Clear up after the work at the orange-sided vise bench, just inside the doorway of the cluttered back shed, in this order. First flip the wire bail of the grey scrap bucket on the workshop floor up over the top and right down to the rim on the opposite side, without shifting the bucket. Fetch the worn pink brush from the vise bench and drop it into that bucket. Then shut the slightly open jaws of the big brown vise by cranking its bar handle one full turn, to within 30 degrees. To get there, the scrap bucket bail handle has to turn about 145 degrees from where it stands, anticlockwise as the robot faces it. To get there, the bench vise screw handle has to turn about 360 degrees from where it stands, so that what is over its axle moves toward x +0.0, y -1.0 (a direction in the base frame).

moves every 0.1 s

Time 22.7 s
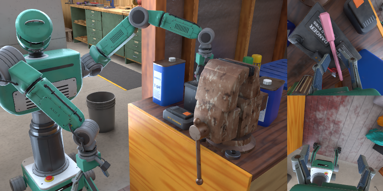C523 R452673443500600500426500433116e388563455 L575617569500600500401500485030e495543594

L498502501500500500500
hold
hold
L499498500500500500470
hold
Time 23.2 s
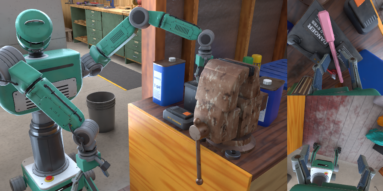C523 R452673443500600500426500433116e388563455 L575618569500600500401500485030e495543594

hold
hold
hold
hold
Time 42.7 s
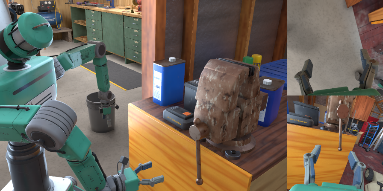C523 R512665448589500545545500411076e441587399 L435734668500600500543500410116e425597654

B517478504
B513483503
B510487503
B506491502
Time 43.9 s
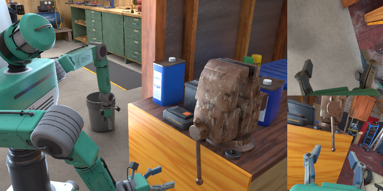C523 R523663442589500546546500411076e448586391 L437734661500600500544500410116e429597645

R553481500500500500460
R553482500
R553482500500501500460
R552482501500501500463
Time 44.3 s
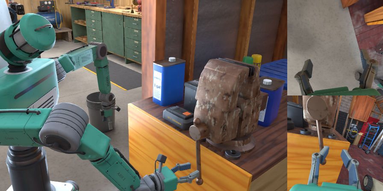C523 R546656442589500545545500411036e450588397 L437734661500600500544500410116e429596645

R549485506
R545490512
R536498521
R524505527
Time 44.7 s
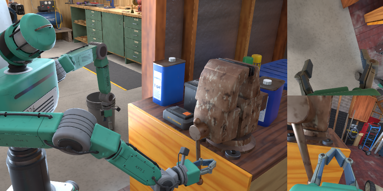C523 R564654449589500546546500411000e453596406 L437734661500600500544500410116e429596645

R505514529
R488519528
R477519533
R472514539
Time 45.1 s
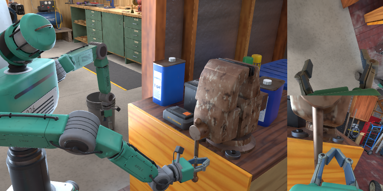C523 R559661462589500545545500411000e455601414 L437734661500600500544500410116e429596645

R468507545
R468497546
R469486545e500483519
R470477544e498478516
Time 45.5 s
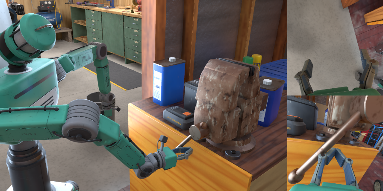C523 R546660480589501545545500411000e455595420 L437734661500600500544500410116e429596645

R473467540e496471516
R477458534
R482450527
R487445520
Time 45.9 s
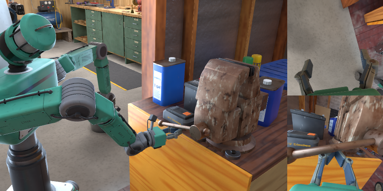C523 R537643493589501545545500411000e452581425 L437734661500600500544500410116e429596645

R494442510
R499441502
R506441492
R512443484
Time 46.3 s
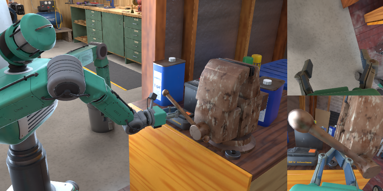C523 R538620492589501545545500411000e445564424 L437734661500600500544500410116e429596645

R517448475
R522456468500500499500
R526466462
R529475458
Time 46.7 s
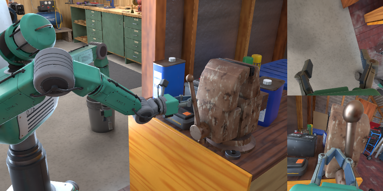C523 R548604479589500545545500411000e441557415 L437734661500600500544500410116e429596645

R531486455
R532496454
R531508455
R529518457
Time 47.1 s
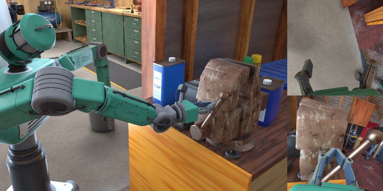C523 R562604461589500545545500411000e444565403 L437734661500600500544500410116e429596645

R526528461
R523536466
R518543474e513550495
R513548480e511550500
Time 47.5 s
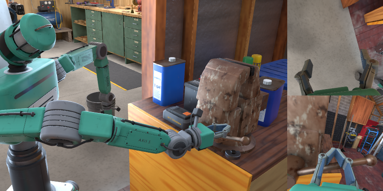C523 R572620448589500545545500411000e449585397 L437734661500600500544500410116e429596645

R506551488
R501553497
R495551506
R490549512
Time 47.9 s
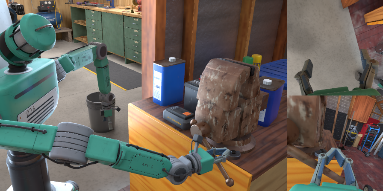C523 R573643447589500545545500411000e452601399 L437734661500600500544500410116e429596645

R487539516
R486531517
R487522517
R488518517
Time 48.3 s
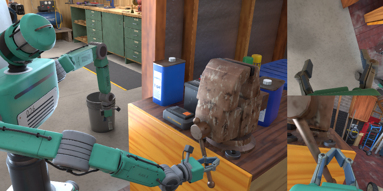C523 R567656454589500545545500411000e453609402 L437734661500600500544500410116e429596645

R489511515
R489510514
R493505508
hold
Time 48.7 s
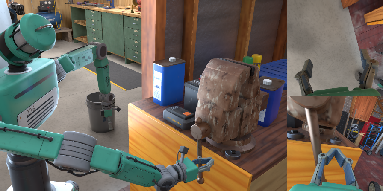C523 R564660459589500545545500411000e453611404 L437734661500600500544500410116e429596645

hold
hold
R485497488500500500510e496495482
R471496474500500500538
R464494467
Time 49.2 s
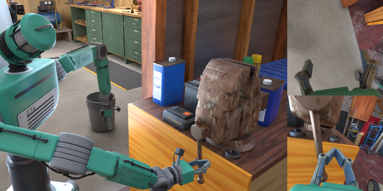C523 R558660454589500545545500411001e451608396 L437734661500600500544500410116e429596645

R463496470500500499540
R463497472500500499540
R464498473500499500540
R466497475500499500540
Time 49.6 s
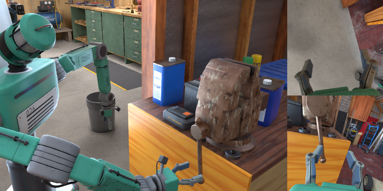C523 R543659442589500545545500411078e445601380 L437734661500600500544500410116e428596645

R468498477500500499538
R480498485
R492498494
Re498503497
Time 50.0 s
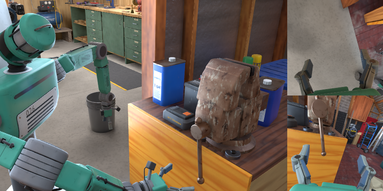C523 R535659436589500545545500411116e441598373 L437734661500600500544500410116e428596645

hold
hold
hold
hold
R500498498
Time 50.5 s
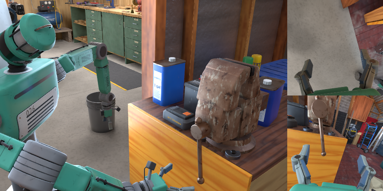C523 R535659436589500545545500411116e440599372 L437734661500600500544500410116e429597645

hold
hold
hold
hold
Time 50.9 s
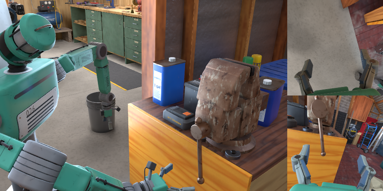C523 R535659435589500545545500411116e440599372 L437734661500600500544500410116e429597645

hold
hold
hold
hold
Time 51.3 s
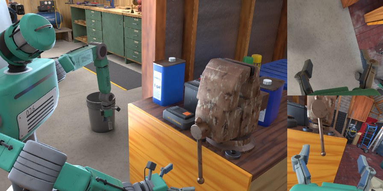C523 R535659435589500545545500411116e440599372 L437734661500600500544500410116e429597645

hold
hold
hold
hold
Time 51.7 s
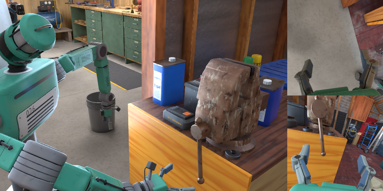C523 R535659435589500545545500411116e440599372 L437734661500600500544500410116e429597645

done
